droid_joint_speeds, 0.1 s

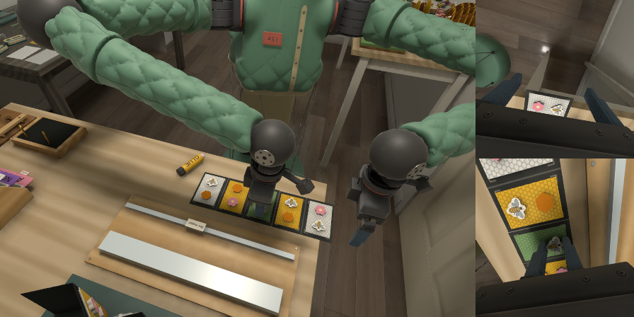R joints 107 36 -112 109 -81 74 -5, 729 -89 26, 0 0 -100, 97 -26 0, 28. L joints 94 40 -93 105 92 -88 -41, 766 122 43, 0 0 -100, 96 -27 0, 110. Torso joints 542. Camera 1097 -152 585, -68 0 -73, -2 100 3

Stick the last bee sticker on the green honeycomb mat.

[0.04, 0.01, 0.03, 0.00, 0.05, 0.05, -0.01, 0.85, 0.00, 0.00, 0.00, 0.00, 0.00, 0.00, 0.00, 0.00, -0.001]
